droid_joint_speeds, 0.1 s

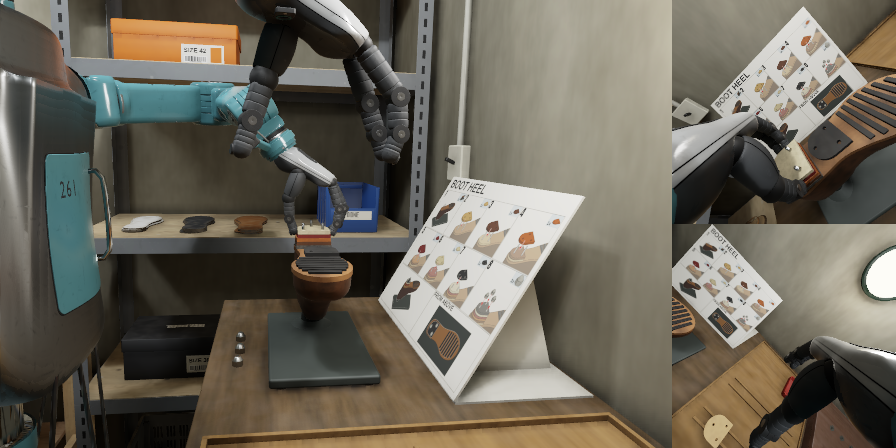R joints 68 72 -26 135 -101 102 -128, 388 -310 318, 0 0 -100, 100 0 0, 96, tips 15 -12 123, 21 106 124, 4 106 125. L joints 102 39 -98 123 55 -78 84, 470 112 182, 0 0 -100, -100 9 0, 50, tips 15 -14 124, 24 -79 125, 6 -79 125. Torso joints 343. Base. Camera 308 -702 314, 24 96 -15, 97 -24 2

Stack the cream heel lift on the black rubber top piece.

[0.00, 0.00, 0.00, 0.00, 0.00, 0.00, 0.00, 0.00, 0.000, 0.000, 0.000, 0.000, 0.000, 0.000, 0.000, 0.000, 0.000, 0.08, 0.01, 0.08, 0.01, 0.13, -0.06, -0.05, 0.64, 0.000, 0.000, 0.000, 0.000, 0.000, 0.000, 0.000, 0.000, 0.000, 0.000, 0.000, 0.000, 0.00]
